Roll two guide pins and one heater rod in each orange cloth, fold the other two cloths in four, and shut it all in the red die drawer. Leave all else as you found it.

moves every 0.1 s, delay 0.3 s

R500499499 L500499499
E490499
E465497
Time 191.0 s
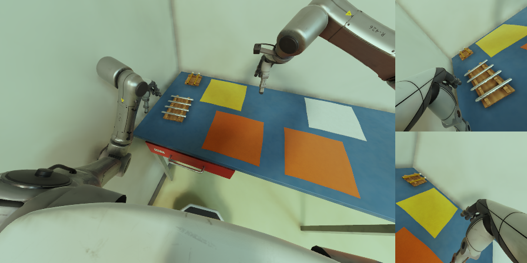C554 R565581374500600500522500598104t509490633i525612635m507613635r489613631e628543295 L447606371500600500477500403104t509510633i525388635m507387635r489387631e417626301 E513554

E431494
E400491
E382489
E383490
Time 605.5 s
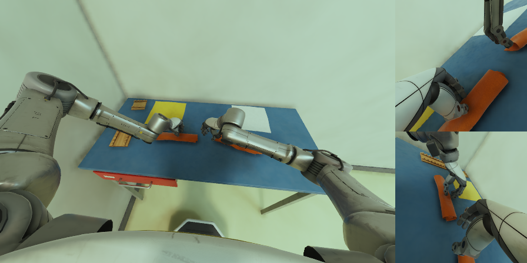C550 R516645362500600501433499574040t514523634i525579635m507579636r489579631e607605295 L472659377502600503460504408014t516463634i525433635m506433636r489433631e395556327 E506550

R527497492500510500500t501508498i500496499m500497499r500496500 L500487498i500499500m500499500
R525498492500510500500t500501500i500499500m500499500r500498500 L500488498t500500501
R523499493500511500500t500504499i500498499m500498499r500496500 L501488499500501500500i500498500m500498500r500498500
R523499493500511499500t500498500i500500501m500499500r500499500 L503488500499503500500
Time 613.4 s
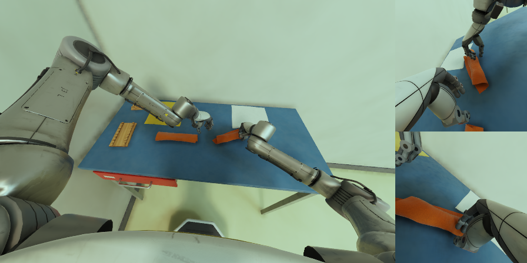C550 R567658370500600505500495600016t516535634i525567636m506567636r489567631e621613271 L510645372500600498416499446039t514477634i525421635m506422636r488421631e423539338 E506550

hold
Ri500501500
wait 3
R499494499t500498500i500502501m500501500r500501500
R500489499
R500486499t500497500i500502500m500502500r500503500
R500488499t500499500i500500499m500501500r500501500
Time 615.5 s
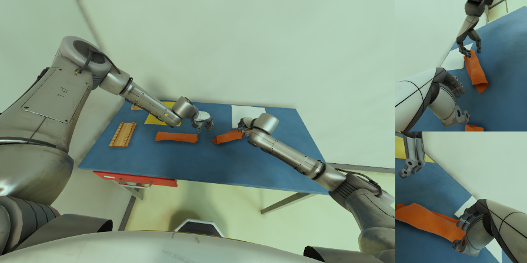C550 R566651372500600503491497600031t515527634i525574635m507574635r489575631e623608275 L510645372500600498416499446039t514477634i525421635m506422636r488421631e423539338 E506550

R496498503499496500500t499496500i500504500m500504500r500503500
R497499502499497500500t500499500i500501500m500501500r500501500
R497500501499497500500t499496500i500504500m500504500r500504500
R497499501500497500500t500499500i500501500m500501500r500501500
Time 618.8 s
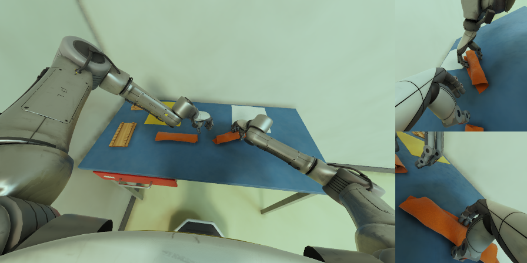C550 R561661376500600500472500596060t513514634i525590635m506591635r489591631e620608279 L510645372500600498416499446039t514477634i525421635m506422636r488421631e423539338 E506550

Rt500501500i500499500m500499500
Rt501503500i500495500m500495500r500497500
Rm500495500r500497500
Rt500499500i500499500m500499500
Rt500505500i500498500m500499500r500495500
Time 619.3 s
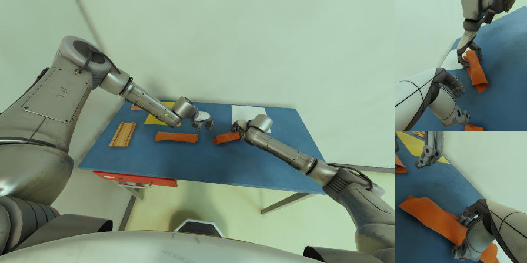C550 R561661376500600500472500596056t513517634i525587635m506589635r489587631e620608279 L510645372500600498416499446039t514477634i525421635m506422636r488421631e423539338 E506550

Rt500501500i500499500m500498500r500499500
Rt500502500i500498500m500498500r500497500
Rt500506499i500495499m500497499r500495500
Rt500508499i500494499m500497499
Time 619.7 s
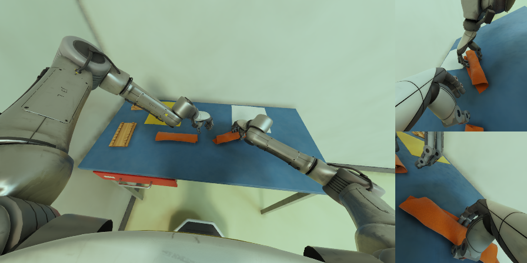C550 R561661376500600500472500596052t513517634i525584635m506586635r489584631e620608279 L510645372500600498416499446039t514477634i525421635m506422636r488421631e423539338 E506550

Rt500508499
Rt500506500i499496500m500497500r500497500
Rt500505500i499496500r500497500
Rt500505500i499495500
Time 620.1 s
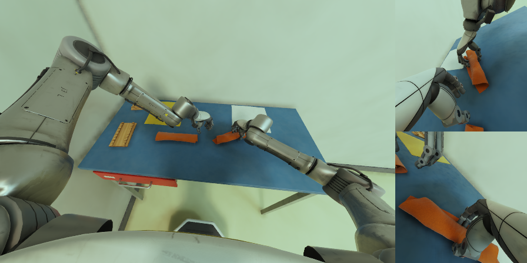C550 R561661376500600500472500596043t514522633i525580635m506583635r489580631e620608279 L510645372500600498416499446039t514477634i525421635m506422636r488421631e423539338 E506550

Rt500506499i500494499m500497500r500496500
Rt500506499m500497500
Rt500506499i500494499m500497500
R501500497500501500500t500505499r500497500
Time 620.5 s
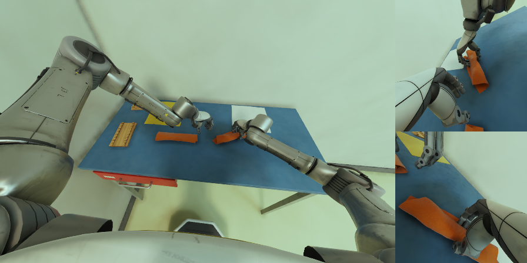C550 R561661376500600500472500596039t514525634i524579635m506581635r489577632e620608279 L510645372500600498416499446039t514477634i525421635m506422636r488421631e423539338 E506550

R502500494t500504499i500496500
R502500492500502500500t500503500m500499500
R501500490t500502500i500497500
R501500490500501500500t500501500
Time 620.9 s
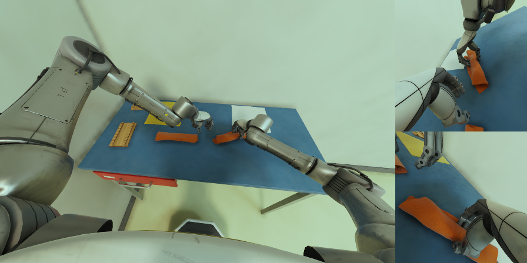C550 R562661376500600500472500596037t514525634i525578635m506579635r489576632e620608279 L510645372500600498416499446039t514477634i525421635m506422636r488421631e423539338 E506550

R501500489500502500500r500497499e504500496
R500500488500503500500
R499500487500504500500i500498500
R498500485500504500500t500502500
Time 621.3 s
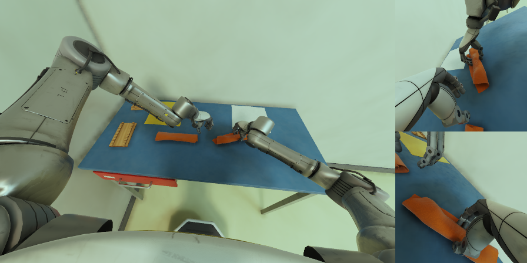C550 R562661373500600500474500597038t514524634i525578635m506578635r489575632e622609276 L510645372500600498416499446039t514477634i525421635m506422636r488421631e423539338 E506550

R498500483500505500500
R498500482500505500500
R497500482500505500500t500502500
R496500481500505500500
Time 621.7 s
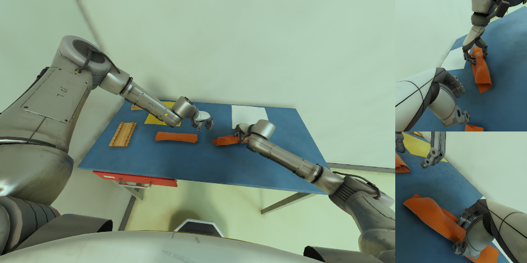C550 R562661368500600501479499598039t514523634i525578636m506578635r489574631e623610273 L510645372500600498416499446039t514477634i525421635m506422636r488421631e423539338 E506550

R496500481499505500500
R496500482499505500500
R495500482500504500500
R493500482500504500500
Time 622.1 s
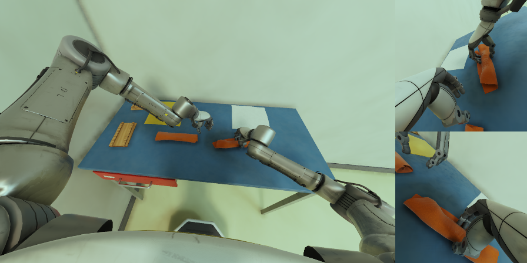C550 R562661361500600501487499599039t514523634i525578636m506578635r489573631e623613267 L510645372500600498416499446039t514477634i525421635m506422636r488421631e423539338 E506550

R492500482500504500500
R490500482500503500500
R488500481499503500500
R486500481499503499500
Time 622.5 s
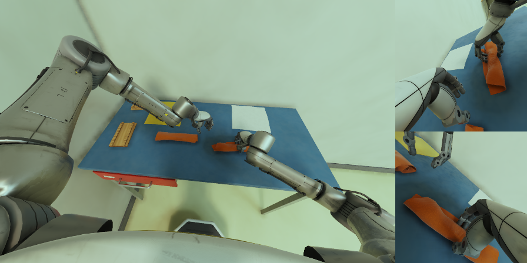C550 R560661353500600501494499600039t514523634i525578636m506578635r489573631e622617263 L510645372500600498416499446039t514477634i525421635m506422636r488421631e423539338 E506550

R484500482500503500500e491508498
R483500483500503500500
R483500484500504500500
R482500486500504500500
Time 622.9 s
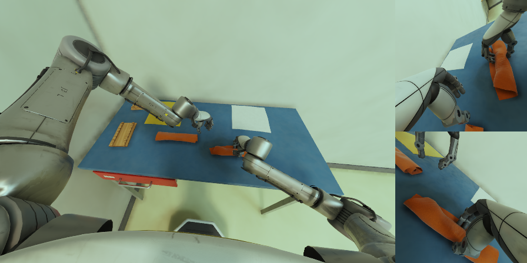C550 R556660346500600500499500600039t514523634i525578636m506578635r489573631e620621259 L510645372500600498416499446039t514477634i525421635m506422636r488421631e423539338 E506550

R482500488499503500500
R482500490499502500500
R482500492500502500500
R481500493
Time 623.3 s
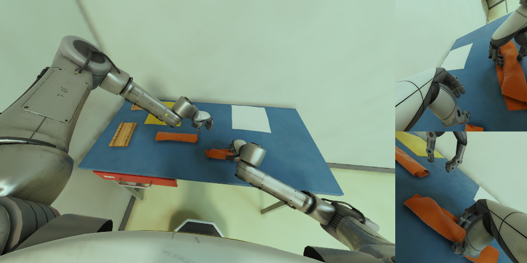C550 R549661340500600501504499600039t514523634i525578636m506578635r489573631e615625258 L510645372500600498416499446039t514477634i525421635m506422636r488421631e423539338 E506550

R480500493
R480500494
R480500494500501500500e485505508
R487500496e491502506
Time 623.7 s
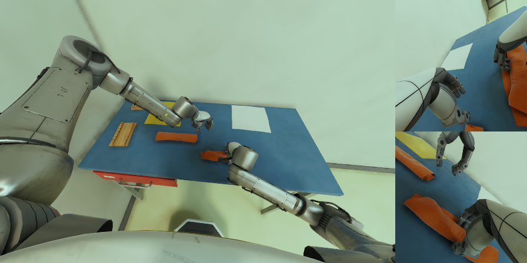C550 R541661336500600501507499600039t514523634i525578636m506578635r489573631e607630259 L510645372500600498416499446039t514477634i525421635m506422636r488421631e423539338 E506550

hold
hold
hold
R491500498
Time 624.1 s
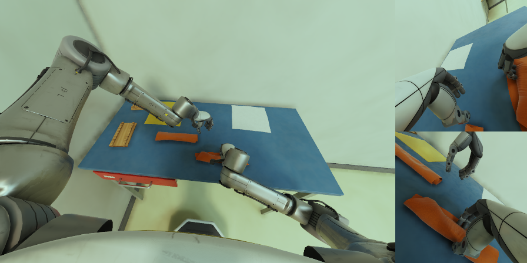C550 R535661334500600501508499600039t514523634i525578636m506578635r489573631e604631260 L510645372500600498416499446039t514477634i525421635m506422636r488421631e424539338 E506550

R482500496
R477499495
R477499495500501500500
R477500496
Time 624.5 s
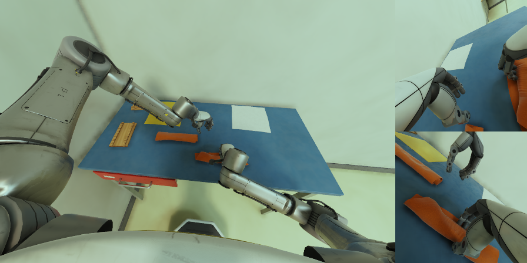C550 R533661334500600501508499600039t514523634i525578636m506578635r489573631e602632261 L510645372500600498416499446039t514477634i525421635m506422636r488421631e423539338 E506550

R478500497
R478500497e482503509
R478500497500501500500e482502509
R478500498
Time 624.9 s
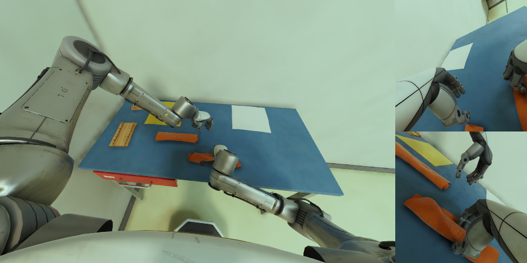C550 R524661333500600500509499600039t514523634i525578636m506578635r489573631e594635263 L510645372500600498416499446039t514477634i525421635m506422636r488421631e424539338 E506550

R478500498
R478500499
R478500500
R478500500
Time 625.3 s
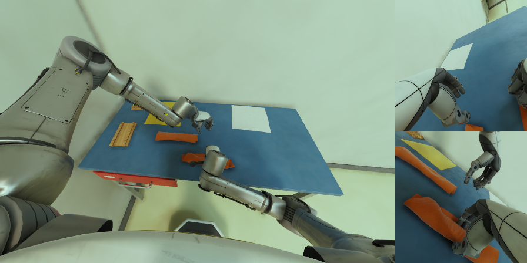C550 R515661332500600500510500599039t514523634i525578636m506578635r489573631e586636266 L510645372500600498416499446039t514477634i525421635m506422636r488421631e424539338 E506550

R477500500e481500510
R477500500e481499510
R477500501e480499508
R477499501e480498507
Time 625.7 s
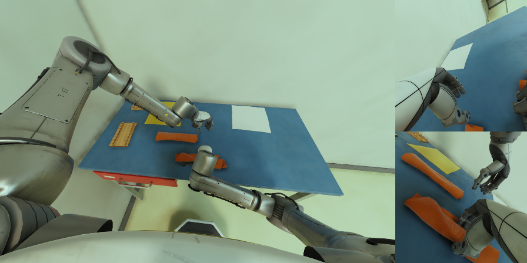C550 R505661332501600500510500599039t514523634i525578636m506578635r489573631e577637268 L510645372500600498416499446039t514477634i525421635m506422636r488421631e424539338 E506550

R477500501e480498507
R478500501e480498507
R479500501e481498506
R480500501e482497506
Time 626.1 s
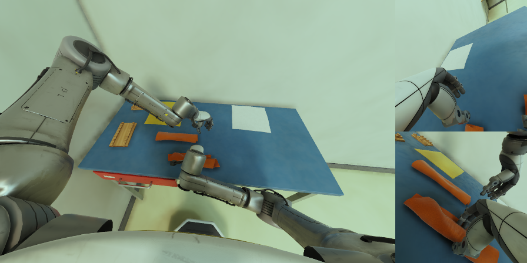C550 R495661333501600500510500599039t514523634i525578636m506578635r489573631e569637271 L510645372500600498416499446039t514477634i525421635m506422636r488421631e424539338 E506550

R480500501
R481500501
R483500500
R485500500
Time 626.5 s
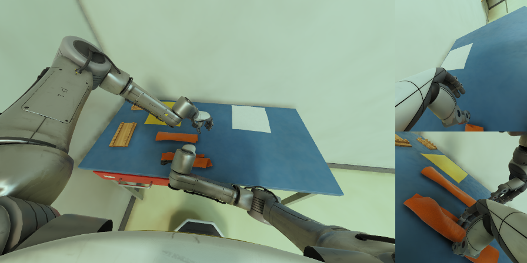C550 R486661334501600500510500599039t514523634i525578636m506578635r489573631e561636274 L510645372500600498416499446039t514477634i525421635m506422636r488421631e424539338 E506550

R486500500
R488500500e492495509
R489500500e495493512
R491500501e496493512
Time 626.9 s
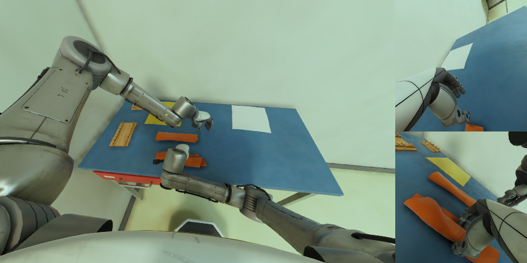C550 R479661334501600500510500599039t514523634i525578636m506578635r489573631e554635275 L510645372500600498416499446039t514477634i525421635m506422636r488421631e424539338 E506550

R492499500e497493510
R495500499
hold
hold
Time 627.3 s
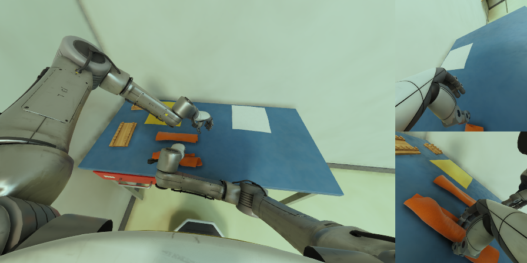C550 R473661335501600500510500599039t514522634i525578636m506578635r489573631e551633279 L510645372500600498416499446039t514477634i525421635m506422636r488421631e424539338 E506550

hold
hold
Rr499500500
Rt500501500i500500499m500501501r500504500e503497507
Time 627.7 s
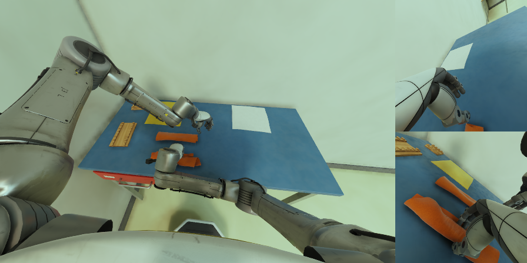C550 R472661335501600500510500599039t514522634i525578636m506578635r489573631e550632280 L510645372500600498416499446039t514477634i525421635m506422636r488421631e424539338 E506550

Rt500499500i500503500m500503501r500508500
Rt500498500m500503500r500508500
R501499500i500503500
hold
Rt500499499r500501500
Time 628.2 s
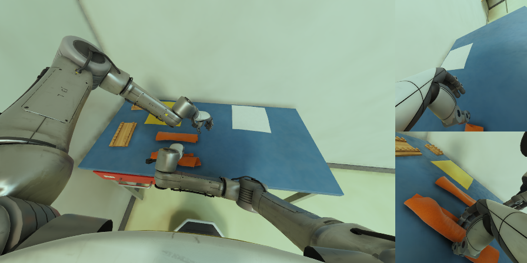C550 R472661335501600500510500599041t514522634i525579635m506579636r489576631e551631282 L510645372500600498416499446039t514477634i525421635m506422636r488421631e424539338 E506550

hold
Rt500497499i500502500m500503500r500503500
Rt499497500i500503500r500503500
hold
Rt500500501
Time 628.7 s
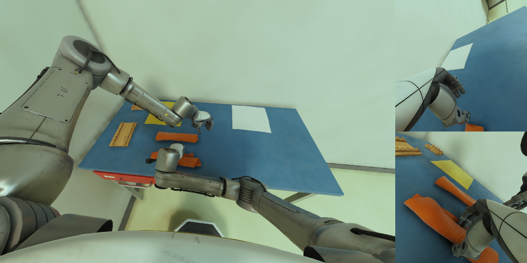C550 R472661335500600500510500599046t513519634i525582635m506581635r489582631e551631282 L510645372500600498416499446039t514477634i525421635m506422636r488421631e424539338 E506550

Rt500498500i500503500m500504500r500504500
hold
Rm500503500r500503500
Rt500499500
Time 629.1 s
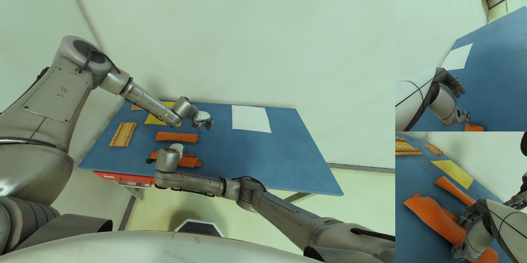C550 R472661335500600500510500599051t513517634i525584635m507584635r489584631e551631282 L510645372500600498416499446039t514477634i525421635m506422636r488421631e424539338 E506550

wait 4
R502499498
hold
hold
hold
R501493499e503493511 L501497499501499500500
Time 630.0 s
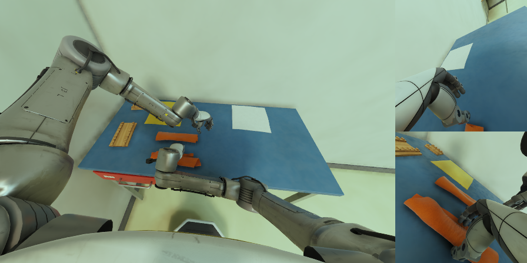C550 R472661335500600500510500599056t513515634i525587635m507587635r488588631e551631281 L510645372500600498416499446039t514477634i525421635m506422636r488421631e424539338 E506550

R501487499e505488518 L501495499501498500500m500499500r500499500
R501484499e503489515 L502495499500497500500
R502484499i500501500 L502495499500497500500
R501485499 L502494499500497501500
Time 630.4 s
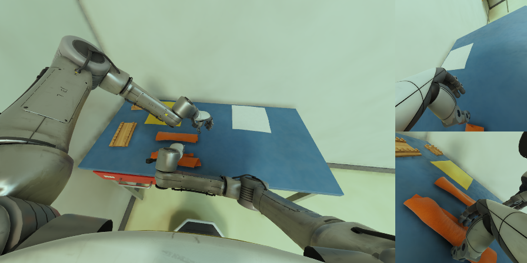C550 R472659335501600501510499599056t513515634i525587635m507587635r488588631e552630283 L510644372500600499416499445039t514477634i525421635m506422636r488421631e424539338 E506550

R501486499 L502494499i500499500
R502487499 L503494499500498500500
R503489499 L503495500500497500500
R506490499 L503494500500497500500
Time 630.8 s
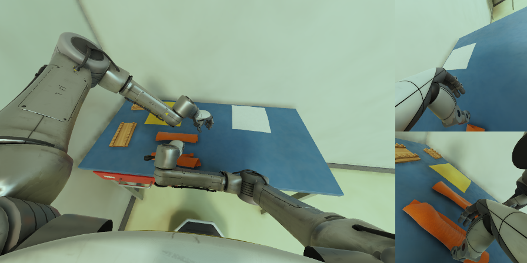C550 R473653334500600500510500599057t513515634i525587635m507587635r488588631e552627287 L511643372499600499419499442040t514477634i525421635m506421636r488420631e424537338 E506550

R511490499t500501500i500499500r500499500 L504494499500497500500t500501500e508495501
R519491499m500499500 L505494499500497500500
R527492499 L505494499500497500500
R535492500e529501501 L505494500500496500500
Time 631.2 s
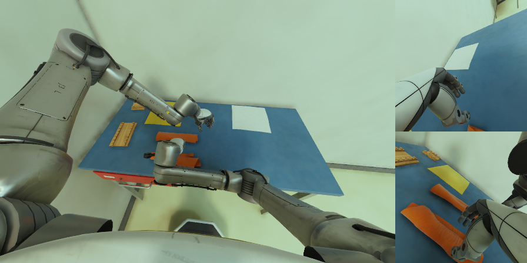C550 R475648335500600500510499600057t513515634i525587635m507587635r488588631e554627288 L512640373500600498421499438041t514477634i525421635m506421636r488420631e426535338 E506550

R540492500t500501500i500499500m500499500r500499500e535500500 L505494501501495500500m500499500r500499500
R546493500t500504500i499497500e539500496 L506494501501494500500
R550493500t500501500i500499500m500499500r500499500e543500493 L508493501500493500500
R553493500t500504500i500498500m500499500e546499491 L510493501500493500500
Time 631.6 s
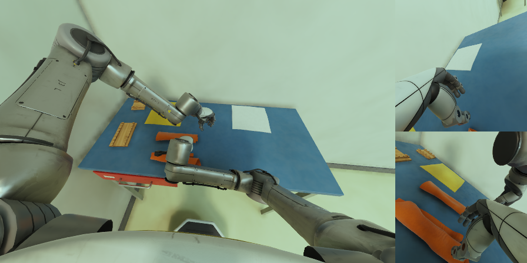C550 R486645335500600501510499600055t513515634i525587635m507587635r489587631e561627288 L513638373500600498425499434041t514478634i525421635m506421636r488420631e427533338 E506550

R555493500t500499500m500499500r500499500e547496488 L511493501500493500500t500501500i500499500
R556494500m500499500e548494485 L512492501500493500500
R556494501t500499500m500499500r500499500e549492483 L513492502500493500500
R554494500r500499500e547490482 L514493502500493500500
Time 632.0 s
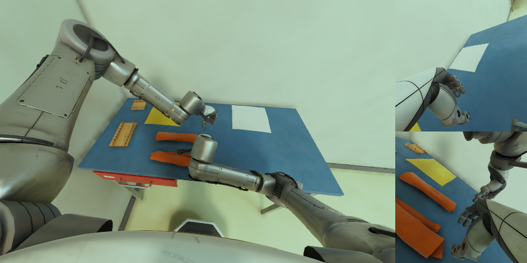C550 R508642335500600501510499600051t513518634i525585635m507585635r489586631e580627284 L516636374500600499432499427042t514478634i525421635m507420636r488419631e430531338 E506550

R551493500t500501500m500499500r500499500e544488482 L513493503501493501500
R547493500t500504500i500498500r500499500e540486482 L513494503501493500500
R545493501t500501500i500499500m500499500r500499500e537485482 L513495503500493500500
R543493503t500503500i500498500m500499500e534484482 L513496502500493500500
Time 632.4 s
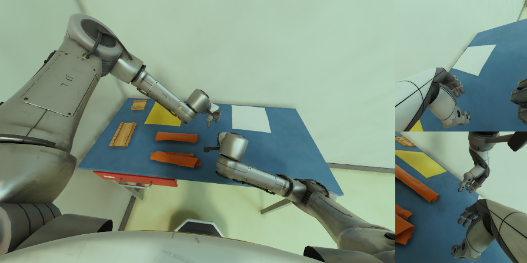C550 R531640336500600500510500600051t513517634i525584635m506584635r489585631e600624277 L522633375500600498440499420043t514479634i525420635m507420636r488419631e436529339 E506550

R543493505500501499500t500499500i499500500m500500501r500499500e532483482 L512496502501493500500
R544492508i499500500m500499500e531480484 L512497502501494500500
R544492510500501500500t500499500i500500501r500499500e530479484 L512497503500495500500
R544492513500501500500i501500500e528478485 L513497503500495500500
